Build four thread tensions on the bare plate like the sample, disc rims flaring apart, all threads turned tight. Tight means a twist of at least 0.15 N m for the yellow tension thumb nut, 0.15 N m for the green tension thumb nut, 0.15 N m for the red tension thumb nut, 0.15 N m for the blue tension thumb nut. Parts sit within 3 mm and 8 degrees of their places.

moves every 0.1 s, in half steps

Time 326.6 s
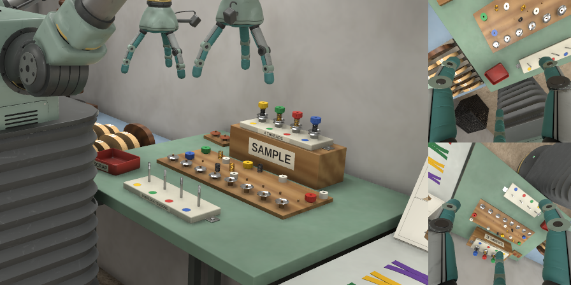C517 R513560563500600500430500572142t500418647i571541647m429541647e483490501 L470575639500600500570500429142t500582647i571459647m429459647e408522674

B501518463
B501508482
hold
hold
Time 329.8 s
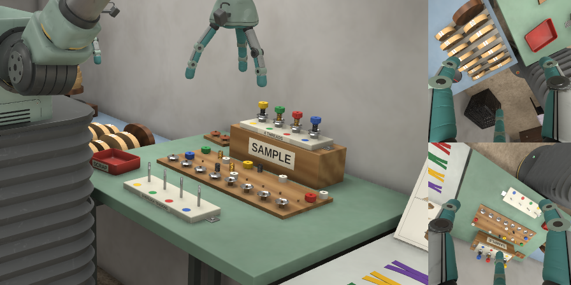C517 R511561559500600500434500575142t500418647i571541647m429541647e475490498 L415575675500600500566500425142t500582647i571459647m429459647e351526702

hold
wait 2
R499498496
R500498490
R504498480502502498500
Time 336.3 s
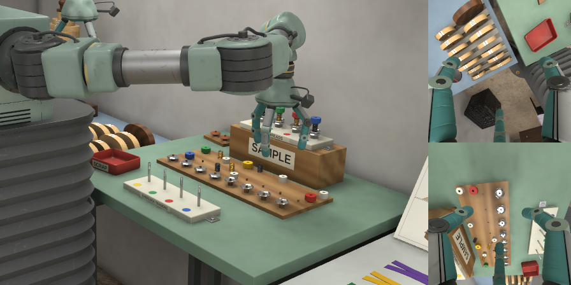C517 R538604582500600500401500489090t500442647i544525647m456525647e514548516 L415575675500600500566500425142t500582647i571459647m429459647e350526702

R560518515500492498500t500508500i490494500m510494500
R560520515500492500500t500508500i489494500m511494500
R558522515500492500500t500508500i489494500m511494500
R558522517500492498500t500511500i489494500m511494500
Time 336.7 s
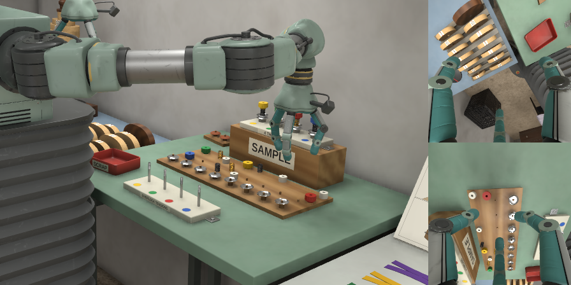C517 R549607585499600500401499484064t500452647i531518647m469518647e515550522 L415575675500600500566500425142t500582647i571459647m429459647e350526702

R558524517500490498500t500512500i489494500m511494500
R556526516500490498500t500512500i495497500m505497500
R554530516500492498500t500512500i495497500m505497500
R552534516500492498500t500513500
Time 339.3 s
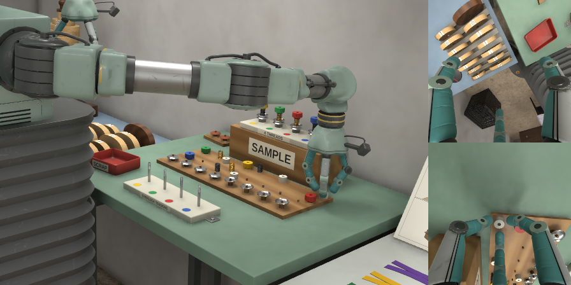C517 R568631590500600500404500472030t500477647i520511647m480511647e515563543 L415575675500600500566500425142t500582647i571459647m429459647e350526702

hold
hold
hold
Rt500505500i496498500m504498500
Rt500506500
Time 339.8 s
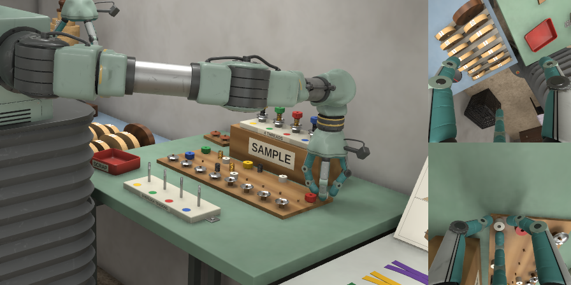C517 R568633590500600500404500472029t500477647i519511647m481511647e515564544 L415575675500600500566500425142t500582647i571459647m429459647e350526702

Rt500506500i496497500m504497500
Rt500506500i496497500m504497500
Rt500506500i496497500m504497500
Rt500506500i495497500m505497500
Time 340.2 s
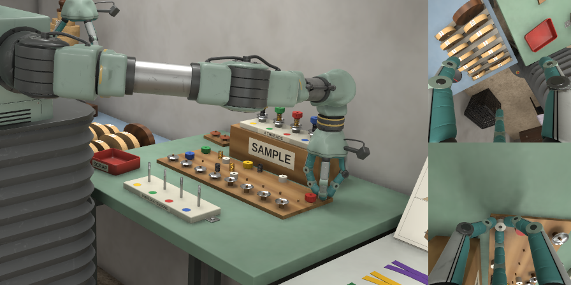C517 R568633590500600500404500472017t500485647i515508647m485508647e515564544 L415575675500600500566500425142t500582647i571459647m429459647e350526702

Rt500504497i494497497m505497497
Rt500510494i487492492m513493492
Rt500515490i480488486m520489486
Rt500516491i480488486m520489487
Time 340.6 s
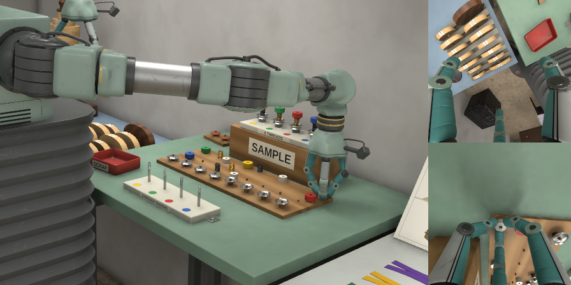C517 R568633590500600500404500472013t500487646i514508647m487507646e515564544 L415575675500600500566500425142t500582647i571459647m429459647e350526702

Rm519490488
R496490499
R496482499i480489487
R498468498
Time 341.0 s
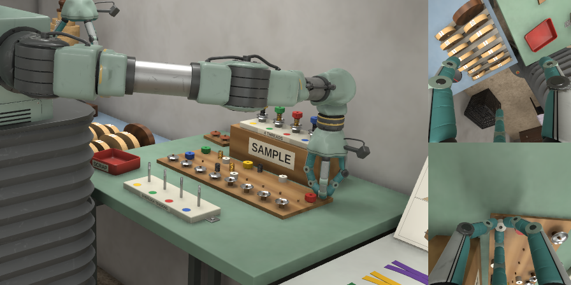C517 R568633591500600500404500472013t500487646i514508646m487507646e515563543 L415575675500600500566500425142t500582647i571459647m429459647e350526702

R494454497500502500500
R469434490500510500500t500514493i480487487m519493489
R440422481500520500500
R408426471500526500500t500513493m520495489
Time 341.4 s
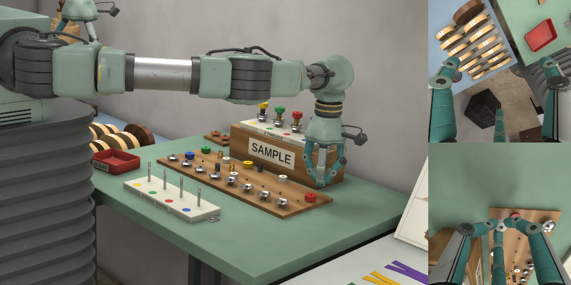C517 R565624590500600500403500477012t500488646i514509646m487505645e516558538 L415575676500600500566500425142t500582647i571459647m429459647e350526702

R387440463500528500500
R373458460500530502500
R367470459500530502500
R367478461500532502500
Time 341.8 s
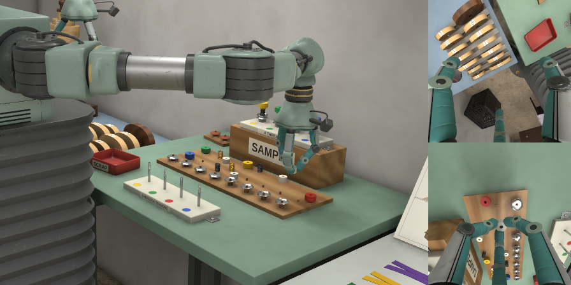C517 R546616583501600500400501493012t500488646i515508646m488507645e515554519 L415575675500600500566500425142t500582647i571459647m429459647e350526702

R365482459500532502500
R365488459500532502500
R363492458500530502500
R363498458500530502500m518493490
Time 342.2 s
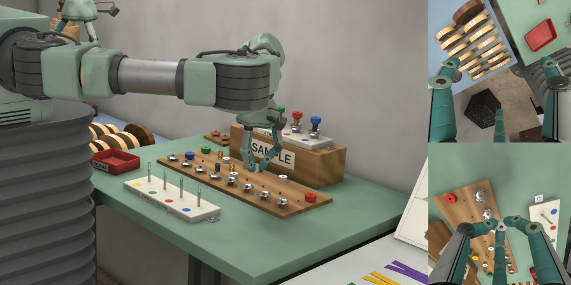C517 R524614577501600500401501511013t500488646i515508647m489508645e512555507 L415575675500600500566500425142t500582647i571459647m429459647e350526702

R365502459500530502500
R367512459500530502500
R377518463500530502500
R410524471500522502500i477489486m517491490
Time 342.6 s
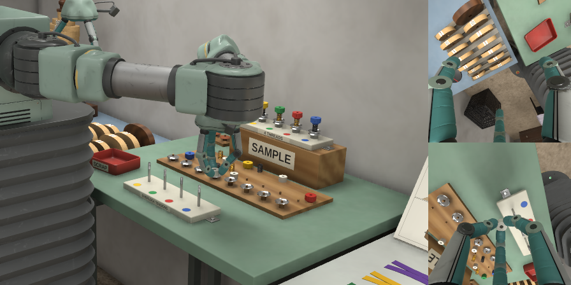C517 R503615570501600500404501527013t500488646i516507647m489509645e509558500 L415575675500600500566500425142t500582647i571459647m429459647e350526702

R450522485
R481516494
Rt501508496i482492490m511495495
Rt501508496
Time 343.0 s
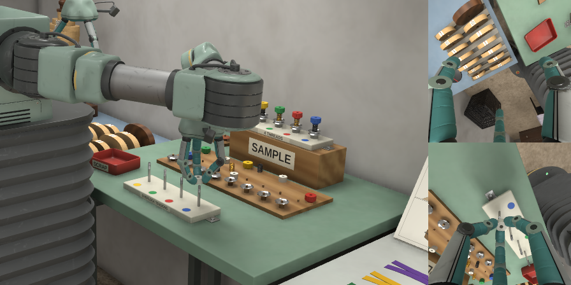C517 R497619568500600500405500532013t500488646i515509647m489508645e509560499 L415575675500600500566500425142t500582647i571459647m429459647e350526702

Rt501509496
Rt501509496i482489489
hold
hold
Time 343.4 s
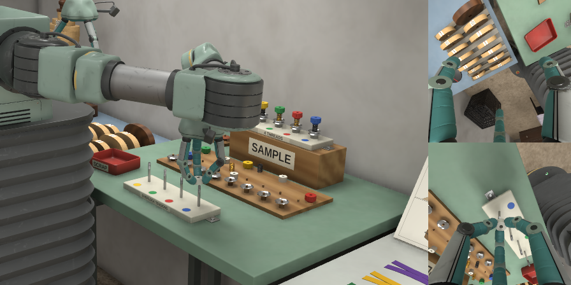C517 R497619568500600500405500532013t500487646i514510647m488507646e509560499 L415575675500600500566500425142t500582647i571459647m429459647e350526702

hold
R500498500t501509495i483487489m511498495
hold
hold
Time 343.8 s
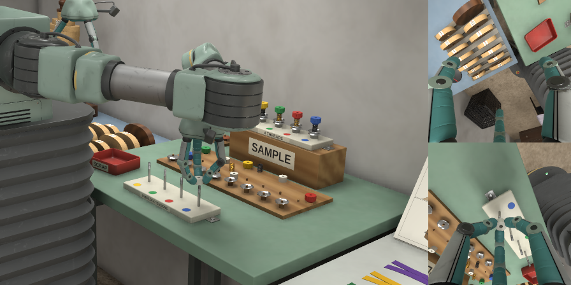C517 R497619568500600500405500532013t500487646i514510647m488507646e509560499 L415575675500600500566500425142t500582647i571459647m429459647e350526702

hold
R500498500
R502500500t501509496i482487488
R502506500
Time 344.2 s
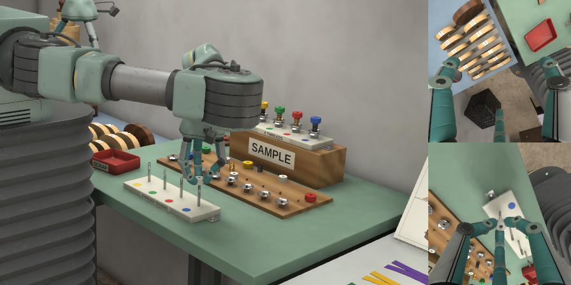C517 R498619568500600500405500532013t500487646i515509647m488507646e509560499 L415575675500600500566500425142t500582647i571459647m429459647e350526702

R500510500
R498510500
Rt501510495m510499495
hold
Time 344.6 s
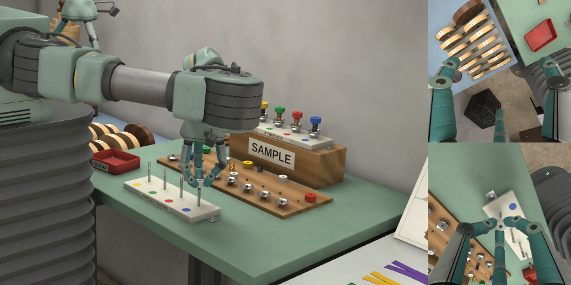C517 R498621568500600500405500532013t500487646i515508646m488507646e509560499 L415575675500600500566500425142t500582647i571459647m429459647e350526702

Rt501510495i483489489
Rt501510495i482488488
Rt501509495i481489488
R498502502494500499500t501509496i481490489m511497496
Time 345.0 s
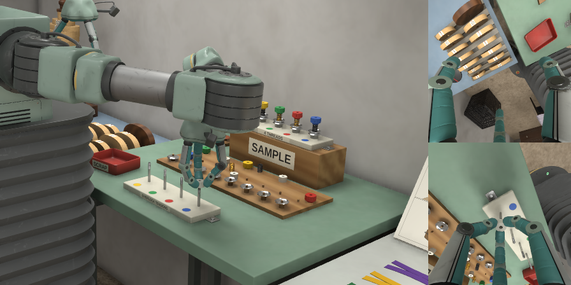C517 R498621568500600500405500532014t500487646i515506646m488509646e509560499 L415575675500600500566500425142t500582647i571459647m429459647e350526702

R497512506485500495500t501509496i481490489
R497518508481500494500t501509496m511496495
R497516506t501510496
R500510502492500499500t501511495i481490489m512496494
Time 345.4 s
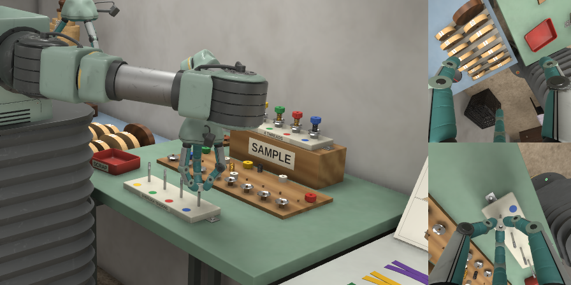C517 R498623569502600492405504532013t500486647i515507646m488508646e511561505 L415575675500600500566500425142t500582647i571459647m429459647e351526702

R498504498t502513494i479490488m513495494
R498502498t502514492i477489486m515494492
R498502500t502512493i479490487m513494493
R498502500t501509495i483491490m510496495
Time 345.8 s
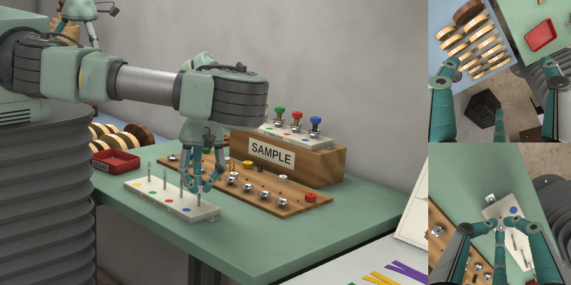C517 R498624569502600490405505532013t500487646i515508646m488508646e511561506 L415575675500600500566500425142t500582647i571459647m429459647e350526702

Rt502510495i482490489m511495494
Rt502512494i479489487m513494493
Rt502513493i477488485m515493491
Rt502514493i476488485m516493491
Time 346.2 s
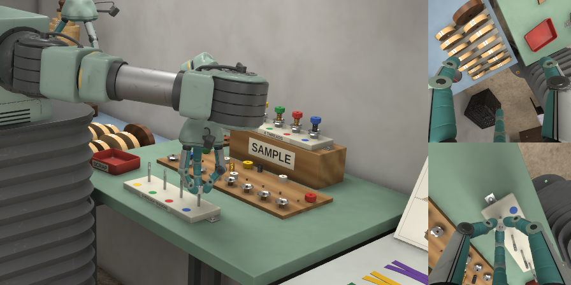C517 R498625569502600490405505532013t500487646i515507646m488507646e511561506 L415575675500600500566500425142t500582647i571459647m429459647e350526702

Rt502514493i477488486
R498498500502500500500t502514493
R498504498510500502500t502514493
R499514496520500504500t502514492
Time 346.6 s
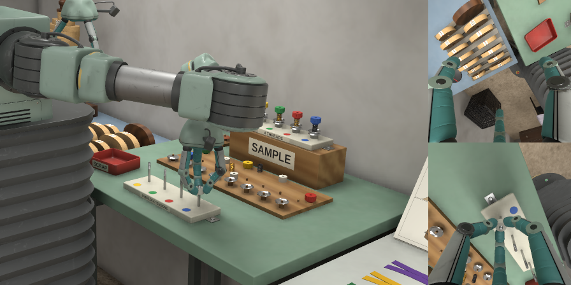C517 R498625569501600493405503532013t500487646i515508646m488507646e511562505 L415575675500600500566500425142t500582647i571459647m429459647e350526702

R499526496518500503500t502514492
R499534496512500502500t502514493
R498532498t502513493i477488485
R498524500t502513493e500504498
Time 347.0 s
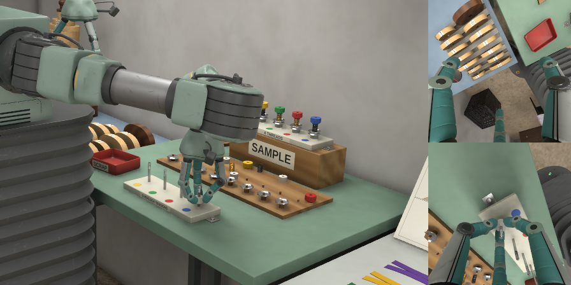C517 R498631568500600500405500532013t500488646i514508646m488507646e509565499 L415575675500600500566500425142t500582647i571459647m429459647e350526702

R498512500t502513493
Rt502513493
Rt502513493
Rt502513493
R498498500t502513493
Rt502513493
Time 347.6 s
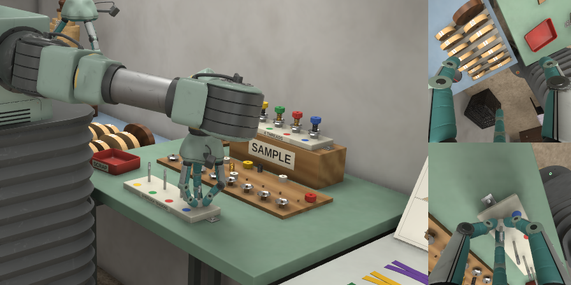C517 R498632568500600500405500532013t500488646i514508646m488507646e509564499 L415575675500600500566500425142t500582647i571459647m429459647e350526702

Rt501507497i488494494m508496496
R498496500t500501500i499500500m501500500
R498494500t500498500i501501500m499501500
R498492500t500497500i502501500m498501500
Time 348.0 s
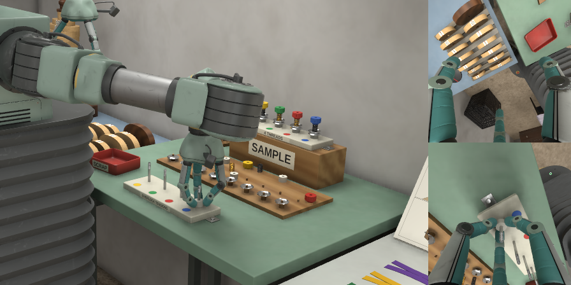C517 R498632568500600500405500532017t500486646i516509647m486508646e509564499 L415575675500600500566500425142t500582647i571459647m429459647e350526702

R498480500t500496499i503501499m497502499
R498460498t500493500i505503500m495503500
R498440498i504502500
R498426500t500496501i501501501
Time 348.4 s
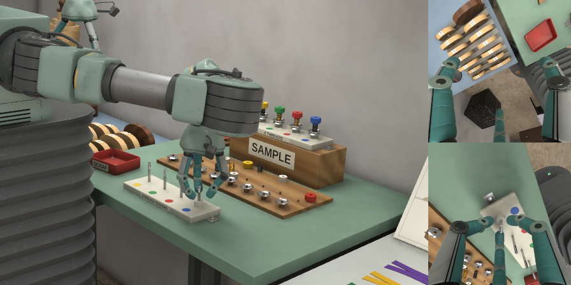C517 R498627568500600500405500532027t500479646i520511646m482511646e509562499 L415575675500600500566500425142t500582647i571459647m429459647e350526702

R516428515t500498500m498501500
R547444545
R576464571t500499500
R593482590
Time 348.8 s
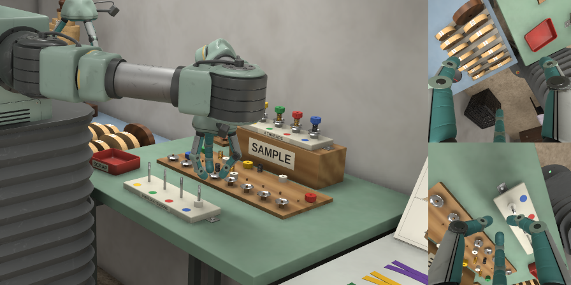C517 R506617576500600500405500532030t500477646i520511647m480512646e511559504 L415575675500600500566500425142t500582647i571459647m429459647e350526702

R600492596
R602498596500500498500
R602502596
R600506596
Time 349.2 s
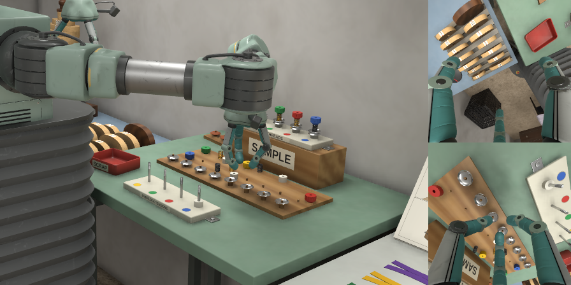C517 R523617592499600500405500532030t500477646i519511647m480512646e515558520 L415575675500600500566500425142t500582647i571459647m429459647e350526702

R600510596
R602514596
R601524592
R595536589
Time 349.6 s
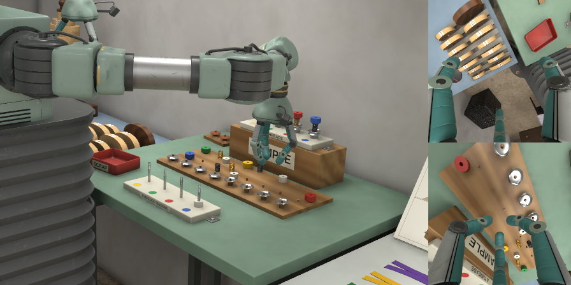C517 R540620608499600500405499532030t500477646i519511647m480512646e516558539 L415575675500600500566500425142t500582647i571459647m429459647e350526702

R575544569
R545540543
R519528518
hold
